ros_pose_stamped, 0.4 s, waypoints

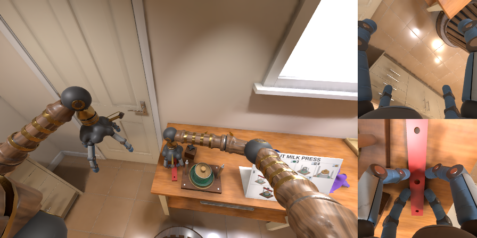R 562 94 888, -3 -4 -100, 59 81 -5, 50, tips 0 -34 179, 35 0 179, 0 36 179, -35 0 179. L 444 386 1194, 0 0 -100, 0 -100 0, 195, tips 0 110 179, 110 0 179, 0 -110 179, -110 0 179. Base. Camera 118 12 1749, 70 8 -71, 11 -99 0
right_pose: {position: {x: 0.5621, y: 0.0938, z: 0.8884}, orientation: {x: -0.310, y: -0.950, z: 0.025, w: 0.007}}
right_gripper: {position: 0.0505}
right_thumb: {thumb_x: 0.0000, thumb_y: -0.0342, thumb_z: 0.1787}
right_index: {index_x: 0.0352, index_y: -0.0003, index_z: 0.1788}
right_middle: {middle_x: 0.0001, middle_y: 0.0359, middle_z: 0.1787}
right_ring: {ring_x: -0.0347, ring_y: -0.0002, ring_z: 0.1789}
left_pose: {position: {x: 0.4444, y: 0.3858, z: 1.1941}, orientation: {x: 1.000, y: 0.000, z: -0.001, w: 0.001}}
left_gripper: {position: 0.1954}
left_thumb: {thumb_x: 0.0000, thumb_y: 0.1098, thumb_z: 0.1788}
left_index: {index_x: 0.1098, index_y: 0.0000, index_z: 0.1788}
left_middle: {middle_x: 0.0000, middle_y: -0.1098, middle_z: 0.1788}
left_ring: {ring_x: -0.1098, ring_y: 0.0000, ring_z: 0.1788}
base: {forward: 0.0000, left: 0.0000, turn_left: 0.000}

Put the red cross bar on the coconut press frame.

right_pose: {position: {x: 0.5618, y: 0.0934, z: 0.8803}, orientation: {x: -0.310, y: -0.950, z: 0.025, w: 0.006}}
right_gripper: {position: 0.0335}
right_thumb: {thumb_x: 0.0000, thumb_y: -0.0283, thumb_z: 0.1770}
right_index: {index_x: 0.0261, index_y: -0.0006, index_z: 0.1760}
right_middle: {middle_x: -0.0002, middle_y: 0.0277, middle_z: 0.1761}
right_ring: {ring_x: -0.0261, ring_y: 0.0008, ring_z: 0.1764}
left_pose: {position: {x: 0.4441, y: 0.3858, z: 1.1942}, orientation: {x: 1.000, y: 0.000, z: -0.001, w: 0.000}}
